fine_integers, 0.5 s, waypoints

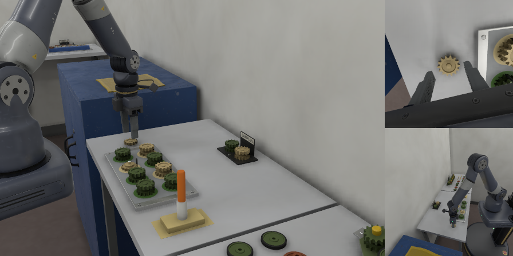R 439 132 843, -1 0 -100, -10 -100 1, 54. Base. Camera -113 -849 1275, 59 72 -36, 77 -64 -1
43896,13183,84303,31331,-1510,-92,5428,0,0,0

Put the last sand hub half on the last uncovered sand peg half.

43856,13161,81764,31367,-1505,-38,5428,-4,-14,-3
